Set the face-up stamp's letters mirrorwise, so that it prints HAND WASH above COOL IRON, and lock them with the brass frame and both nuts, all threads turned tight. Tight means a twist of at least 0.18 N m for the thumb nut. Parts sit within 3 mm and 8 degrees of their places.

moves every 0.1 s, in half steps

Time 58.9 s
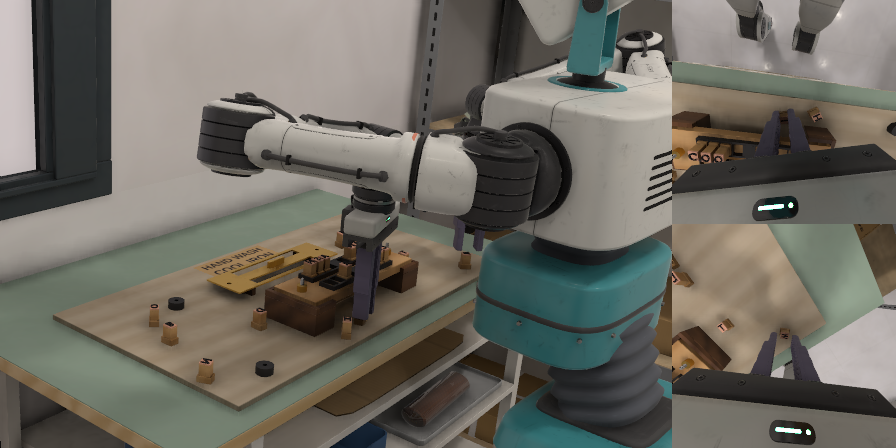C519 R570643642500600500599500516027e639553662 L520650575500600500464500407015e473568519

L500490500
L500470500500498500500
L499444501499496499500
L498424509499482499500e501454496
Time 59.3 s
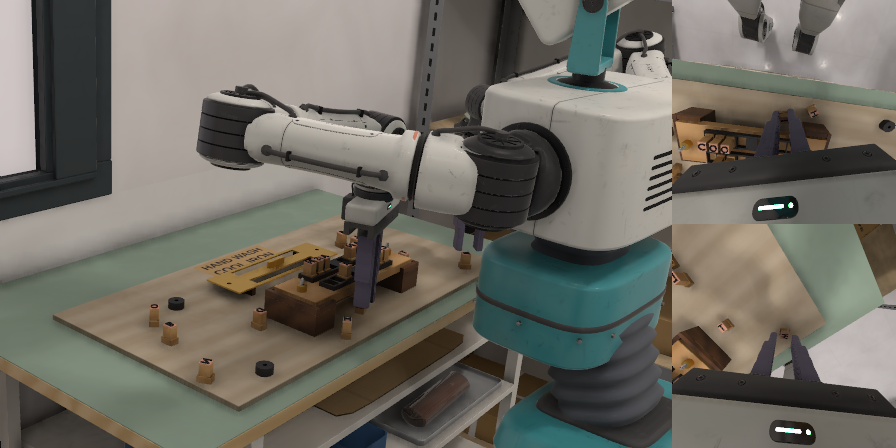C519 R570643642500600500599500516027e639553662 L520643575500600500466500406015e473565518

L495416517500458500500
L492428527500432500500
L488452535500410500500
L485474540499400501500e513476525
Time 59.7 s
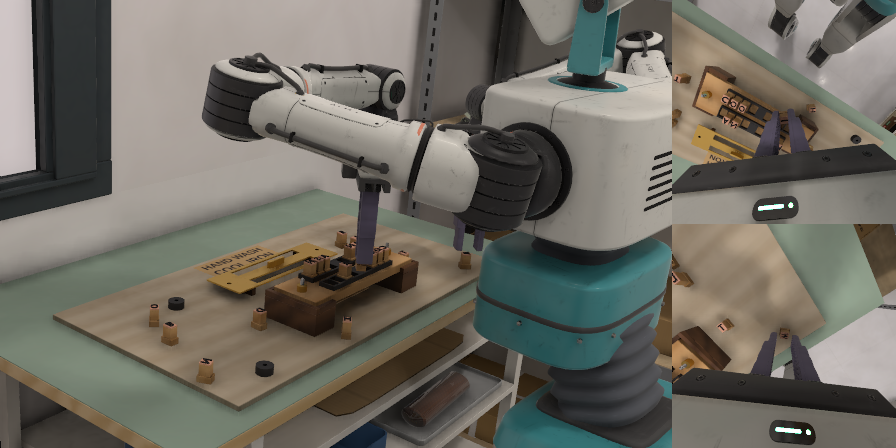C519 R570643642500600500599500516027e639553662 L518628581500600500514500401015e474556520

L488490543500396500500e513480525
L489502539500406500500e511490523
L490510529500426500500e507498517
L493520520501452501500e503502511
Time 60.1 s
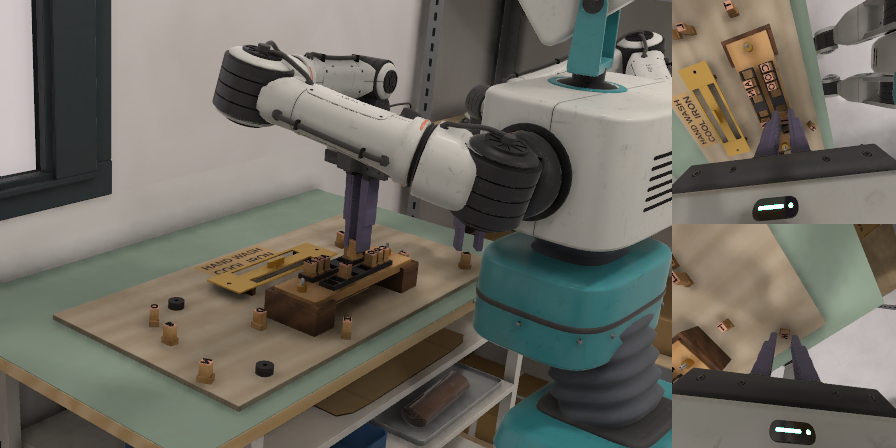C519 R570643642500600500599500516027e639553662 L515627589500600499574499432015e477554525

L496530510501476501500
L499530501500492500500
L500520500
L500510500
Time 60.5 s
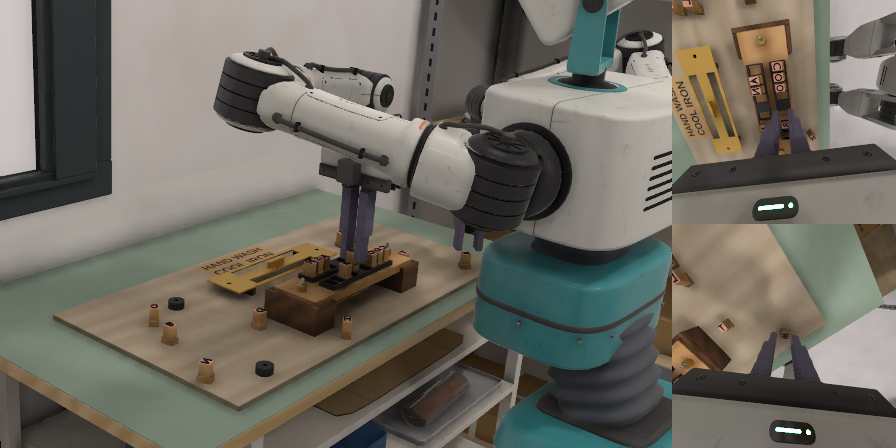C519 R569643642500600500599500516027e639553662 L515633590500600500581500441015e477556526

hold
hold
hold
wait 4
R500504500 L500502500
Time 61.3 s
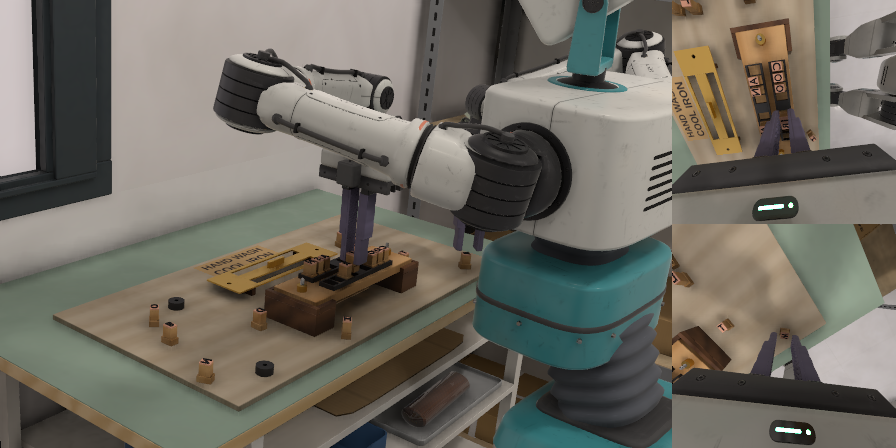C519 R570644642500600500599500516027e639553662 L515633590500600500580500441015e477556526

R499506501500502500500e496512502 L500504497500502500500
R500508500e500516503 L500506497
R501510501e499514501 L500508500
R500512500e499510501 L500510500
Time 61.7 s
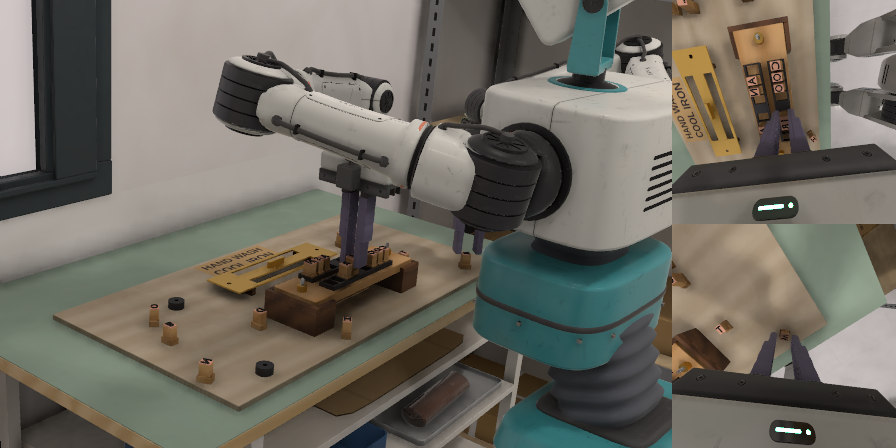C519 R569646643500600500599500515027e639556662 L515635590500600500580500440015e476557526

R500514500 L500512500
R500516500 L500510500
R500516500 L499508501
R500514500
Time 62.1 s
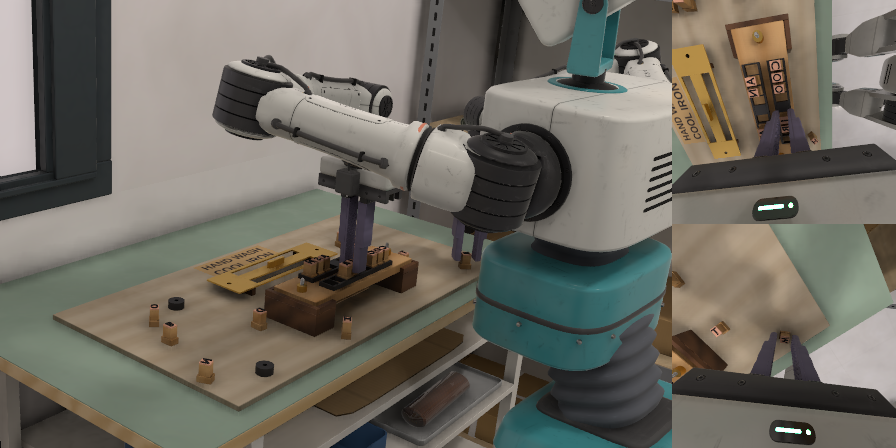C519 R569649643500600500599500515027e638557663 L515637590500600500580500440015e476558527

R500510500
hold
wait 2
R500500500500500500481 L500502500500500500512
hold
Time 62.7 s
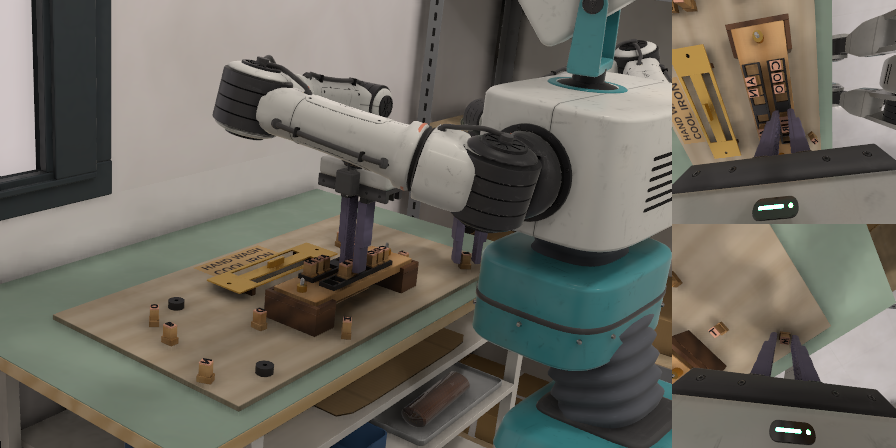C519 R570650643500600500599500515027e638558663 L515637590500600500580500440015e476558527

hold
hold
hold
hold
R497496497500496500500 L500492500
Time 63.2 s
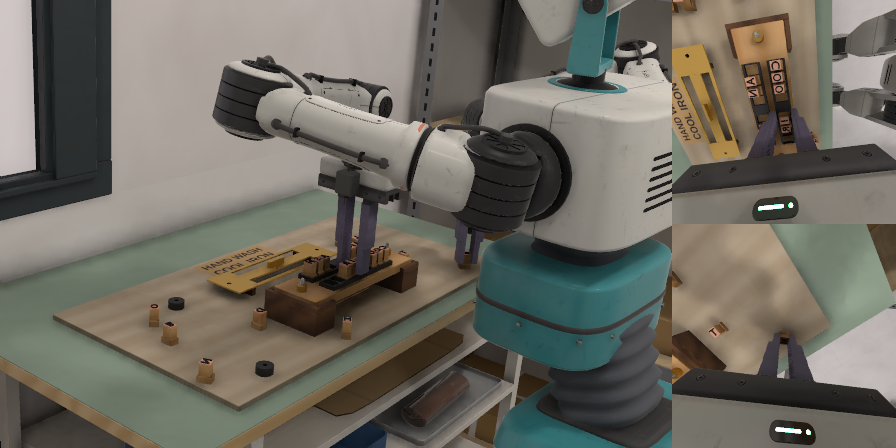C519 R570650643500600500599500515015e638558663 L515637590500600500580500440027e476558527

R490490493500490500500 L500482500
R472470480500472500500 L500472500
R448444462500444500500 L497468500
R425424446501420499500 L484476494500504500500
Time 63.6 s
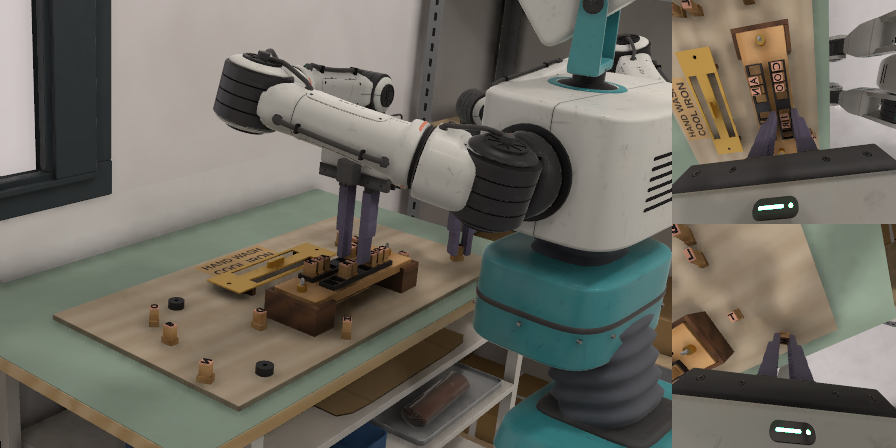C519 R563643638499600500593501538015e631555663 L515632590500600500580500440027e477556526

R409416434501404499500e393450484 L465488485500510500500
R401428427499396499500e388458478 L435496474500518500500
R400452426497392500500e387478471 L405500462500526500500
R400476426499392501500e388498466 L384502455500532500500
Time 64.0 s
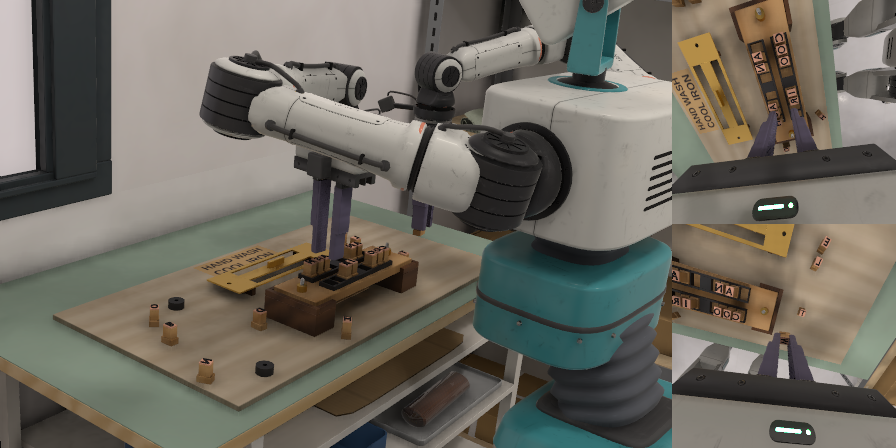C519 R542628623501600500540500592015e607546658 L501630585500600500571500430027e473557515

R398490427500392503500e389510459 L376502453500534500500
R401498427499392501500e391516450 L373500450500536500500
R401502427499392501500e398518443 L374500449500536500500
R407506433500400503500e409522440 L376502450499536501500
